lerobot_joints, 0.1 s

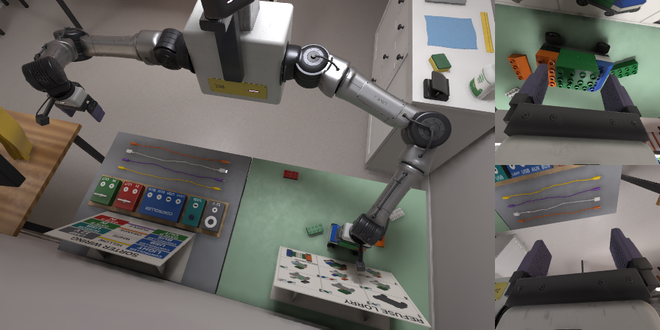R joints -1 87 29 126 104 -114 39, 315 -450 436, 0 0 -100, 0 -100 0, 94. L joints 76 71 -104 94 83 -62 21, 455 487 104, 0 0 -100, -7 -100 0, 84. Torso joints 378. Camera 689 230 1110, -40 -16 -90, -23 97 -7
{"right_j1.pos": -1.2, "right_j2.pos": 86.6, "right_j3.pos": 29.1, "right_j4.pos": 126.4, "right_j5.pos": 104.5, "right_j6.pos": -114.3, "right_j7.pos": 38.6, "right_grip.pos": 100, "left_j1.pos": 75.6, "left_j2.pos": 71.4, "left_j3.pos": -104.4, "left_j4.pos": 93.9, "left_j5.pos": 82.9, "left_j6.pos": -62.3, "left_j7.pos": 20.6, "left_grip.pos": 90, "t1.pos": 377.6}

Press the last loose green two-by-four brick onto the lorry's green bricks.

{"right_j1.pos": -1.2, "right_j2.pos": 86.6, "right_j3.pos": 29.1, "right_j4.pos": 126.4, "right_j5.pos": 104.4, "right_j6.pos": -114.3, "right_j7.pos": 38.5, "right_grip.pos": 100, "left_j1.pos": 78.9, "left_j2.pos": 72.1, "left_j3.pos": -105.5, "left_j4.pos": 100.7, "left_j5.pos": 81.1, "left_j6.pos": -65.0, "left_j7.pos": 35.3, "left_grip.pos": 81, "t1.pos": 377.6}
